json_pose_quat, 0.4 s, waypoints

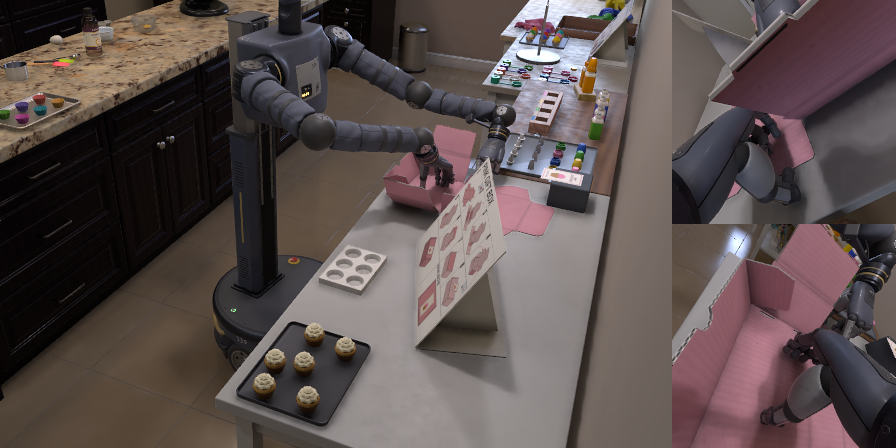R 555 7 17, 2 1 -100, 13 99 1, 84, tips 14 -2 124, 21 97 125, 4 96 125, -13 97 122, -28 97 106. L 655 163 1, 2 -18 -98, -10 98 -18, 27, tips 16 -17 107, 17 -76 107, 6 -43 74, -10 -40 66, -22 -39 60. Base. Camera 1232 -1685 964, -44 74 -52, 85 52 3
{"right": {"position": [0.555, 0.007, 0.017], "rotation": [0.008, 0.065, 0.998, 0.005], "gripper": 0.084, "thumb": [0.014, -0.002, 0.124], "index": [0.021, 0.097, 0.125], "middle": [0.004, 0.096, 0.125], "ring": [-0.013, 0.097, 0.122], "little": [-0.028, 0.097, 0.106]}, "left": {"position": [0.655, 0.163, 0.001], "rotation": [0.005, -0.050, 0.995, -0.090], "gripper": 0.027, "thumb": [0.016, -0.017, 0.107], "index": [0.017, -0.076, 0.107], "middle": [0.006, -0.043, 0.074], "ring": [-0.010, -0.040, 0.066], "little": [-0.022, -0.039, 0.060]}, "base": [0.000, 0.000, 0.000]}

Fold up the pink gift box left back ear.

{"right": {"position": [0.552, 0.003, -0.001], "rotation": [-0.001, 0.062, 0.998, -0.002], "gripper": 0.089, "thumb": [0.017, -0.005, 0.124], "middle": [0.004, 0.100, 0.126], "ring": [-0.013, 0.097, 0.121]}, "left": {"position": [0.657, 0.153, 0.012], "rotation": [0.002, -0.051, 0.994, -0.102], "gripper": 0.028, "thumb": [0.016, -0.018, 0.107], "index": [0.017, -0.077, 0.107], "little": [-0.021, -0.038, 0.059]}}
